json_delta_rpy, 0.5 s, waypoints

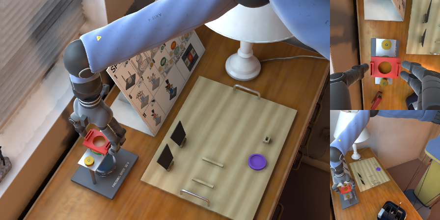R 918 -270 939, -2 2 -100, -100 7 2, 84, tips 0 -54 176, 15 53 178, -15 53 178. Base. Camera 406 408 2222, 24 -53 -81, -92 -39 -1

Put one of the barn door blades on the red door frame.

{"arm": {"position": {"x": -16.8, "y": -10.2, "z": 23.9}, "rotation": {"roll": -0.4, "pitch": 0.3, "yaw": -11.7}, "grip": 0.49, "thumb": {"thumb_x": 0.0, "thumb_y": 9.0, "thumb_z": 0.0}, "index": {"index_x": 0.0, "index_y": -8.0, "index_z": 0.0}, "middle": {"middle_x": 0.0, "middle_y": -8.0, "middle_z": 0.0}}}
